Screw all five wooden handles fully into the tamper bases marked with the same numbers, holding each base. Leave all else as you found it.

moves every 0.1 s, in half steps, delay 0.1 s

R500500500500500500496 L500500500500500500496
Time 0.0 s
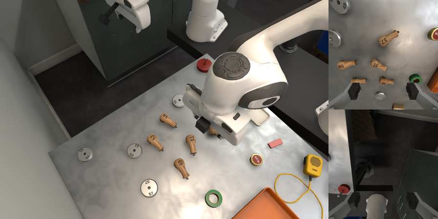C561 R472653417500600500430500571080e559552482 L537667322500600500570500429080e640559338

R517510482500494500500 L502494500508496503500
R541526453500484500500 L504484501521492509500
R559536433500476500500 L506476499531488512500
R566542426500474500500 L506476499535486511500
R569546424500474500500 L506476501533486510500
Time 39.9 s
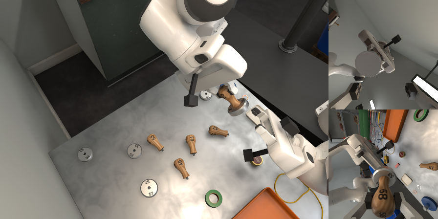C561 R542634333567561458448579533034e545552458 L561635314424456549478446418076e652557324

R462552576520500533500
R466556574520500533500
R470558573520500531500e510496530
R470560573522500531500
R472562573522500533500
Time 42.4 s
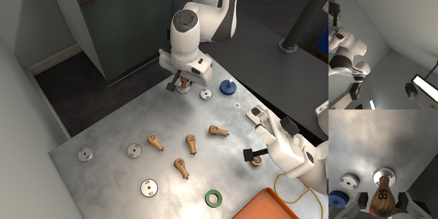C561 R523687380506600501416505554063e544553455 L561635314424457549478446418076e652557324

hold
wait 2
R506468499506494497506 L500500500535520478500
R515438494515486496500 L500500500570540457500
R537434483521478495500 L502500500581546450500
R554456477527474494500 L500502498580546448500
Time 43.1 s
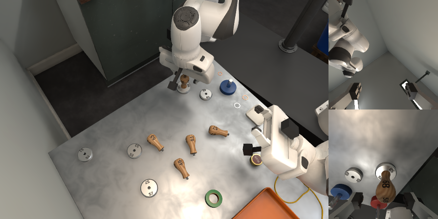C561 R525679379508599508412503548070e548552460 L561635314424456548454483413076e652557324

R564486472529472494500 L500502500580546448500
R568512471527474494500 L500498500579546450500
R558542475527474494500 L498500500581546450500
R543560482527474494500 L500500500580546448500
R526570489527474494500 L500500500580546448500
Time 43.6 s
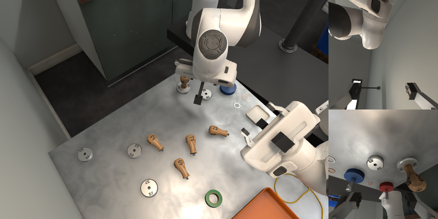C561 R541681372508593536403499524076e540557442 L561635314424456548437568463076e652557324

R513566496523478495500 L500500500579544450500
R506544499515486496500 L500500500579544450500
R502520500506494497500 L500500500575542453500
L502500500544526472500
L500500500513508492500
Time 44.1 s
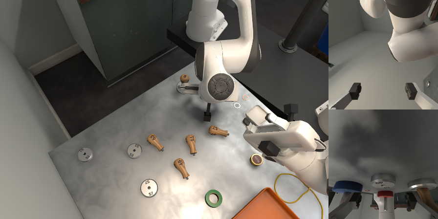C561 R544693371505586550400500510076e535565430 L561635314424456548478587544076e652557324

hold
R500500500
R500504500 L500500500504504497500
R500512502 L500500500535520478500
R499522506 L500500500566536458500
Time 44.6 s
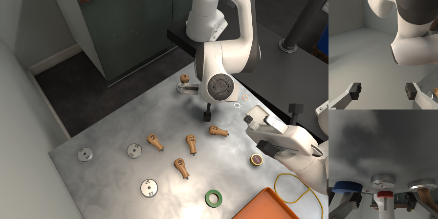C561 R544694371505586550400500510076e535565430 L561635314424457549484585551076e652557324

R499524506 L500500500579546450500
R499518504500498500460 L500500500575544453500
R500508500498500500460 L500502500546526472500
R502504500498500500460 L500500500
hold
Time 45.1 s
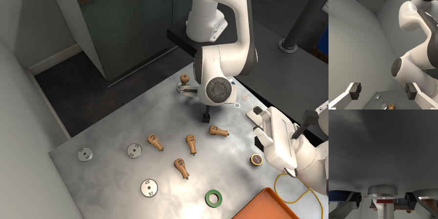C561 R544699372505586550400500510076e534566428 L561635314424456548531541586076e652557324

R500500500502500500460
R500500500500500500490
R500500500500500500490
R500500500500500500490
hold
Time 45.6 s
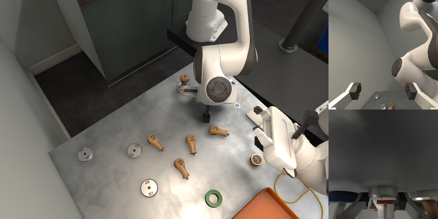C561 R544699372505587550400500509048e534567428 L561635314424456548531541586076e652557324

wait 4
R501468492497500496500
R501434480492500487500
R501416466487500480500
R500416458483502474500
R500416452482502469500
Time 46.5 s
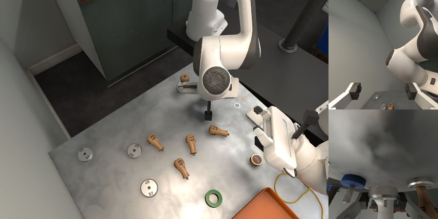C561 R544685367515589543401512508048e536561437 L561635314424456548531541586076e652557324

R501416450482500469500
R501420446482500469500
R501420444482500469500
R501422444482502469500
R502422442482502469500
